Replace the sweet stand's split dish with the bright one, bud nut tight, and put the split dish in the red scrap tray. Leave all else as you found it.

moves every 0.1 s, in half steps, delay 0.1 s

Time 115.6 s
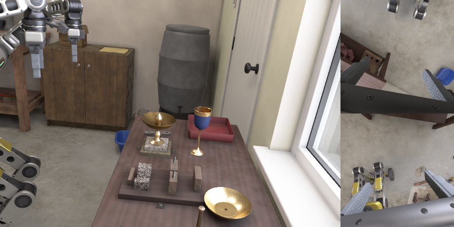C522 R399565478500600500530500405110e345533437 L401571567500600500470500595110e351530617

hold
B504500495
B513500484
B526499468
R502502499 B538498453
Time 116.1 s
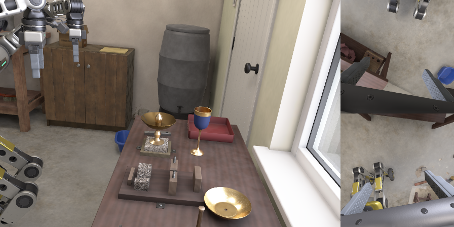C522 R400565476500600500527500404110e345533437 L405571564500600500473500596110e355530617

L503502498 B547498442
B553497434
B556497430
R501500497 B555496431
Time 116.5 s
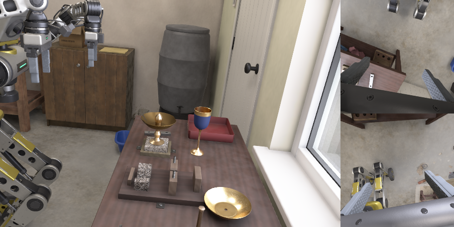C522 R407565464500600500509500400110e345533435 L428571550500600500491500600110e385530611

L499500498 B552497435
B545497443
B536498455
R498500501 L498498501 B524499469
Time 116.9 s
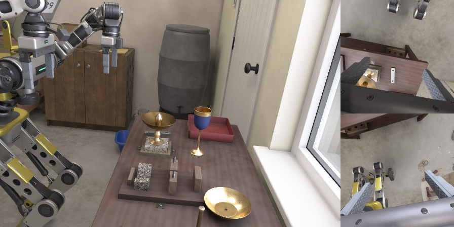C522 R412565450500600500490500400110e345533434 L448571531500600500510500600110e419530598

B512500485
R499498503 L498498504 B507500498
B515500505
B529500508
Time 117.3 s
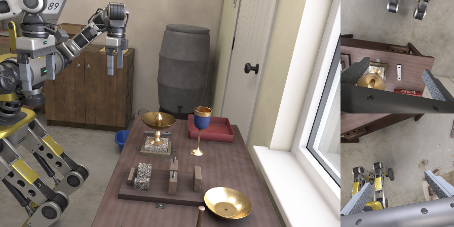C522 R414565447500600500487500401110e346533433 L453571526500600500514500599110e430530593

B543500511
B553501513
B559501514
B561501514
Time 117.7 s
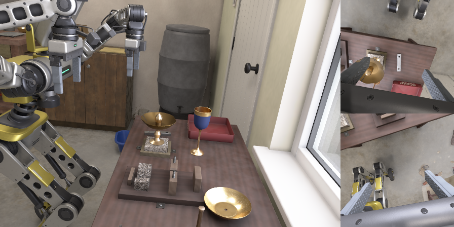C522 R441565447500600500491500400110e374533430 L477571528500600500510500600110e451530594

B558501514
L500500500 B551501513
B541500510
B529500507
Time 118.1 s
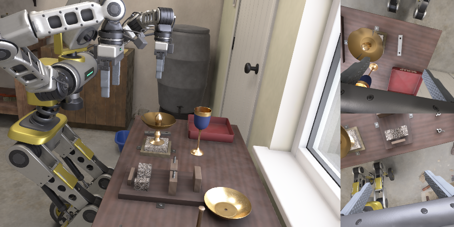C522 R467565448500600500494500400110e401533428 L500571530500600500506500600110e471530595

B515500504
hold
hold
hold
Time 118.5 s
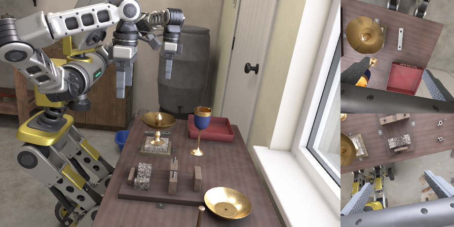C522 R472565448500600500495500400110e406533428 L504571530500600500505500600110e475530595

hold
hold
hold
R501510502506504498460 L499506491500510500460
R502520506512506497460 L498514482500520500460
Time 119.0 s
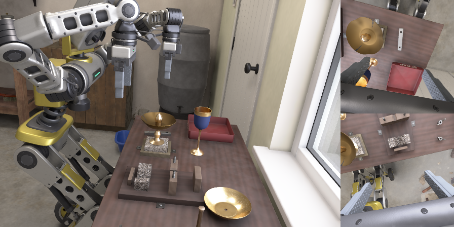C522 R471565448500600500495500400110e406533428 L504571530500600500505500600110e475530595

R504534509518510495460 L495520475500528500460
R506542513524514493460 L495522472500534500466
R506548513529516492462 L496524469500536500500
R506548513529516492500 L495526467500536500500
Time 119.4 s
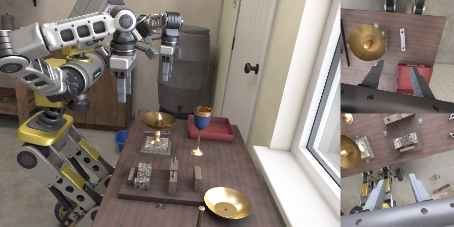C522 R472572450504599513488513402034e405541423 L503575526500600500525500597046e477532592

R506546513529516492500e492580467 L496524469500536500500
R507546514529516492500e491582472 L494524470500536500500
R507544514527514494500e479564483 L494524470500536500500
R507544514527514494500e463528499 L495524472500536500500
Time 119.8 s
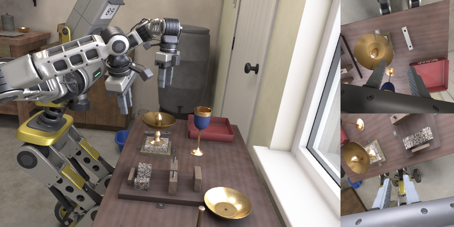C522 R474582453513593533477536409026e403558416 L502580519500600500550500587046e479536586

R506544513527516494500e449502511 L496522473500534500500
R505544511529516492500 L495520472500534500500
R507544510529516492500 L495520472500536500500e500512478
R507542510526516492500 L496520476500536500500e501508480
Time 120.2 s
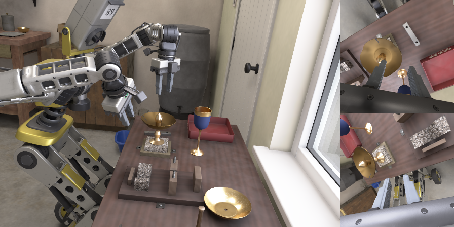C522 R475593456524582552470557424026e391561418 L501585512500600500574500568046e480540579

R506534508520512494500 L495522472500536500500
R503524505514508495500 L493526466500534500500
R501512502509504499500 L494528463500534500500
L495526467499534498500
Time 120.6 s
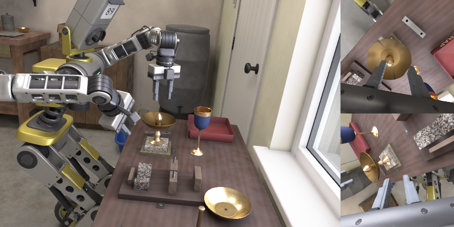C522 R477599458531573560467568435026e387561419 L500590506500600500588500548046e480543575

L496522473499530498500
R500500500 L496516481500522500500
L498508489500512500500
hold
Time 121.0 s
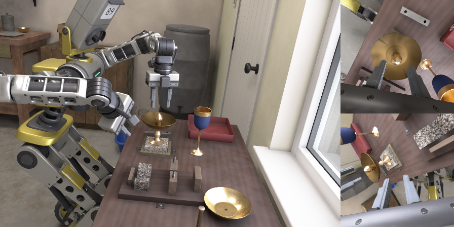C522 R477599457532572561466569436026e387561419 L499595500500600500596500528046e480547569

L500500500
hold
L500500500500506500500
L500500500500542500500
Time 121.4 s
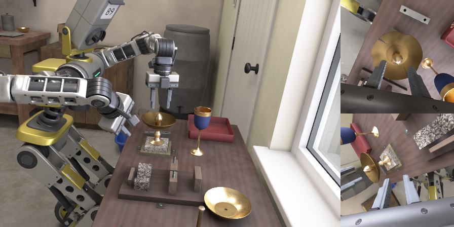C522 R477599457532573561466569436026e387561419 L499595500500600500597500526046e480547569

L500500500500582500500e503506501
L500500500500602500500
L500500500500606500500
L500500500501608502500e504512499
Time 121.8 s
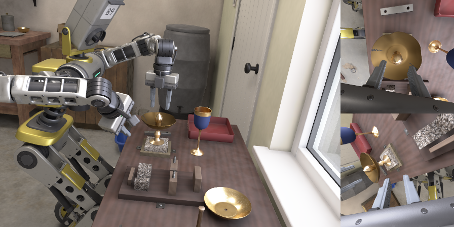C522 R477599457532573561466569436026e387561419 L499595499500600500594500466046e481549569

L500500500500608500500
L499500498500608500500
L500500500500608500500e503510498
L500500500500608500500
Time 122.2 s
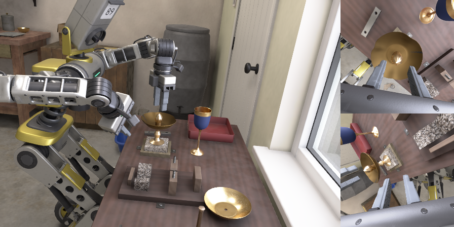C522 R477599458532573561466569436026e387561419 L499595499500600500541500409046e483552569

L500500500500608500500
L500502500500608500500e503508498
L500502500500604500500
L500506500500576500500
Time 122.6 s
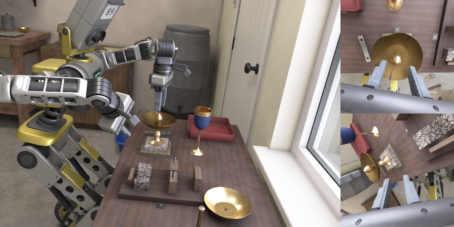C522 R477599457532573561466569436026e387561419 L499595499500600500462500407046e483554568

L500514500500542500500
L500520500500530500500
L498526501500530500500
L498534501500532500500
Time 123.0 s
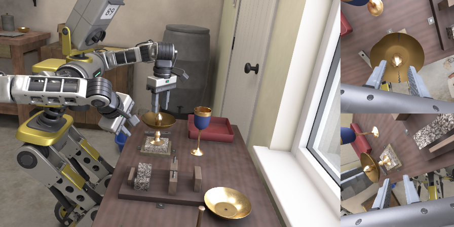C522 R477599457532573561466569436026e387561419 L498599500500600500430500428046e485558569

L501538502500532500500e508514504
L501540502500532500500
L500540500500532500500
L500534500500528500500
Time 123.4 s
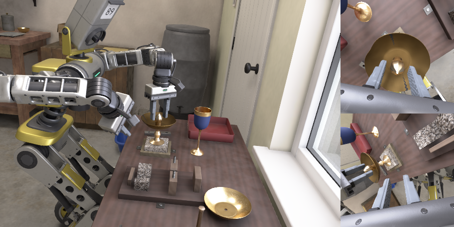C522 R477599457532573561466569436026e387561419 L498607500500600500416500445046e486561570

L500524500500520500500
L500512500500510500500
hold
L500500500
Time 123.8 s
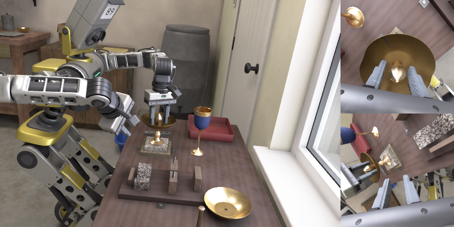C522 R477599457532573561466569436026e387561419 L498611500500600500410500456046e487564570

L500500500500500500460
L500500500500500500460
L500500500500500500463
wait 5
L500500500500454500500
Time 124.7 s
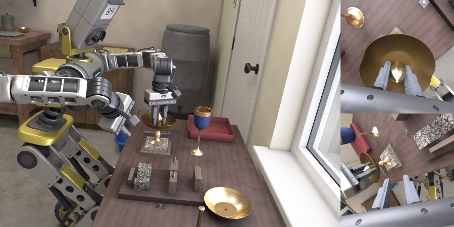C522 R477599457532573561466569436026e387561419 L498611500500600500410500456028e487564570

L500500500500408500500e498492501
L500500500500390500500
L500500500500390500500e497488499
L500500500502390499500
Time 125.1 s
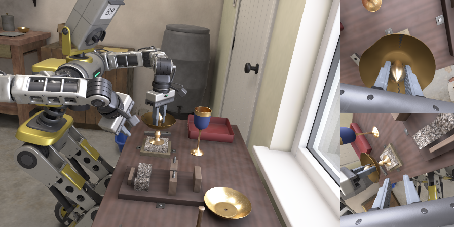C522 R477599457532573561466569436026e387561419 L498611500500600500445500416028e487563570

L500500500502388499500
L500500500502388499500e496488498
L500500500502390499500
L500500500502390499500
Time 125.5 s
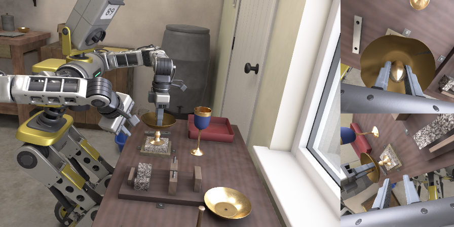C522 R477599458532573561466569436026e387561419 L498611500500600500535500406028e486560571

L500500500502390499500e494484499
L500500500502390499500
L500500500502390499500
L500500500502390499500e493486497
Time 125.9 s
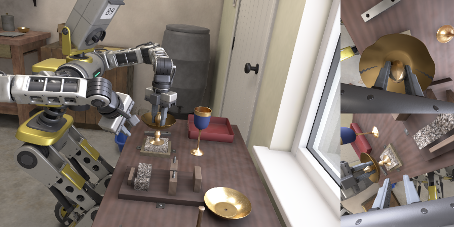C522 R477599457532573561466569436026e387561419 L498611500500600500588500453028e486558571

L500500500502390499500
L500500500502388499500
L500500500502388499500e492482498
L500500500502390499500
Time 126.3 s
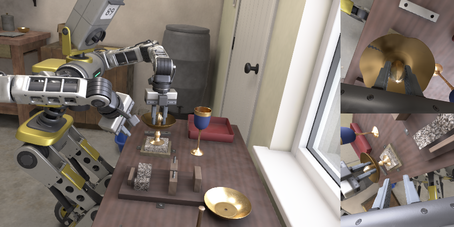C522 R477599458532573561466569436026e387561419 L498611500500600500594500533028e485556570

L500500500502390499500
L500500500502390499500e489480495
L500498500502390499500
L500498500502390499500
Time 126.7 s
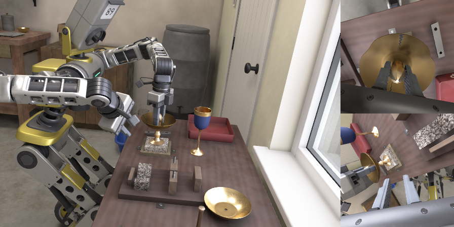C522 R477599458532573561466569436026e387561419 L498611500500600500540500592028e483552570

L500498500502390499500e488480494
L500498500502390499500
L500498500502388499500
L500496500502388499500e484478491
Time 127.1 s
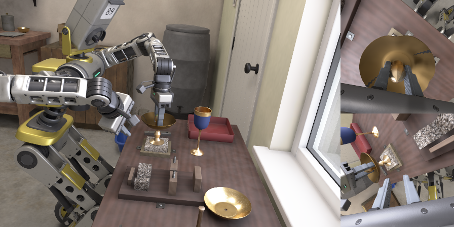C522 R477599457532573561466569436026e387561419 L498611500500600500460500591028e481548569

L500496500502390499500
L501496502502390499500e480478489
L501496502500398500500
L500494500500436500500
